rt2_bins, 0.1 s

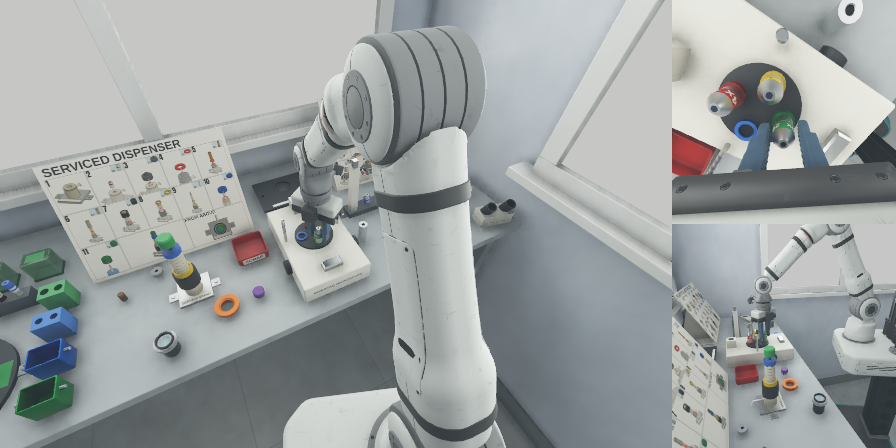R 528 125 951, 0 0 -100, -56 -83 0, 30. Base. Camera 4 141 1525, 69 -8 -72, -11 -99 0

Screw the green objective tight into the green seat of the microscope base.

0 128 128 128 128 128 125 221 128 128 128
